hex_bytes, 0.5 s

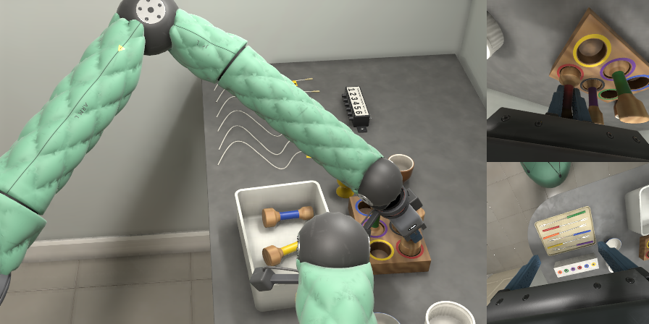R 97 832 540, 0 100 0, -2 0 100, 110. L 329 1046 949, 46 86 19, -40 1 92, 17. Camera 1131, -1 67 74, 100 1 0

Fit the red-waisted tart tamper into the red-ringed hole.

8047FE7FE8008008000008887FF8ED7FD7F7801FFF
